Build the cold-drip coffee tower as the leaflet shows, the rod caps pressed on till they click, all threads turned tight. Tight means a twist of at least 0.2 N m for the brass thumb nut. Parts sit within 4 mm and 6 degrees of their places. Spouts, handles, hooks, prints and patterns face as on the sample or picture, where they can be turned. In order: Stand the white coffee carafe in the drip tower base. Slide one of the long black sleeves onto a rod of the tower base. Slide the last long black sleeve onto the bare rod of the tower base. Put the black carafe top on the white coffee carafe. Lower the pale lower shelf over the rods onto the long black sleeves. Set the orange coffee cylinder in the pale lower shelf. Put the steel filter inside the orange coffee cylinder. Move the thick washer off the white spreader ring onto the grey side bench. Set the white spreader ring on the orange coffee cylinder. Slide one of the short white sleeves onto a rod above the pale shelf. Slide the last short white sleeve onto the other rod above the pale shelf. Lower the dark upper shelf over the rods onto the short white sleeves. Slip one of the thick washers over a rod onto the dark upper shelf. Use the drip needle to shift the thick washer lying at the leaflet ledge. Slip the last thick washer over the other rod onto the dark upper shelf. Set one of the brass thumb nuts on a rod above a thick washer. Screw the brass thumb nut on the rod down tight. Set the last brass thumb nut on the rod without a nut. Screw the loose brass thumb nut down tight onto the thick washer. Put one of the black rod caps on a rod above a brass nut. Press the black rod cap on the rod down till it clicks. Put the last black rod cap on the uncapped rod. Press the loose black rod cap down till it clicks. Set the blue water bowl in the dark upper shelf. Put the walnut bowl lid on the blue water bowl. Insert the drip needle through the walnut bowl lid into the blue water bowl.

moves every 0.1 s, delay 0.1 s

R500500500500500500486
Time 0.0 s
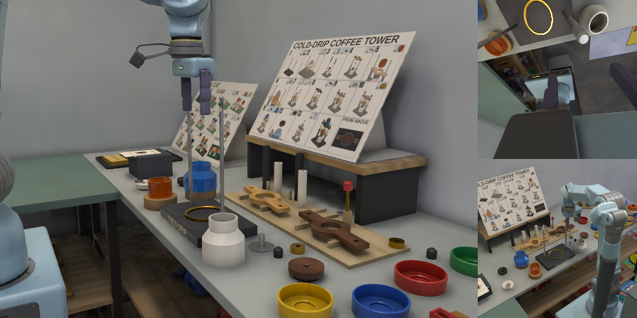C512 R476524458500600501549500413072e402451432

R500501497
R499503492500501500500
R500509484499504502500
R501517476498508504500
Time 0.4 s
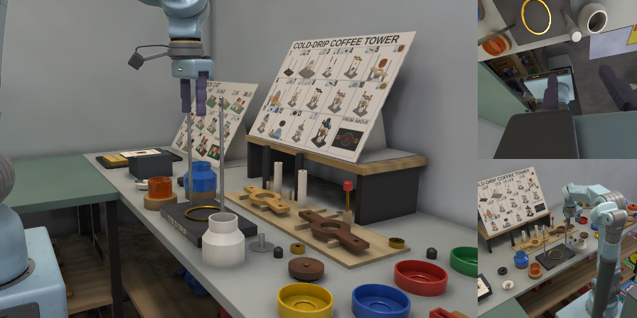C512 R476526454499600500547500412058e402451432

R504525472497512506500
R507531472497514507500
R512536477497515507500
R515539482498516508500
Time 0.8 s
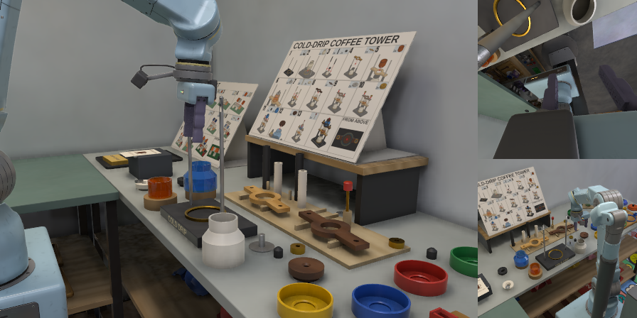C512 R479539443489599497528500404058e413454432

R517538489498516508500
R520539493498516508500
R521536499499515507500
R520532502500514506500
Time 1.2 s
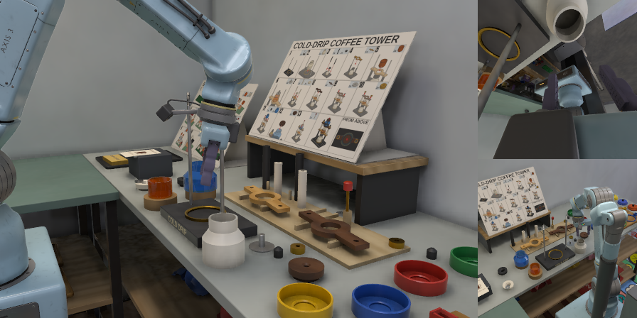C512 R487554440478597498507500400058e427459433

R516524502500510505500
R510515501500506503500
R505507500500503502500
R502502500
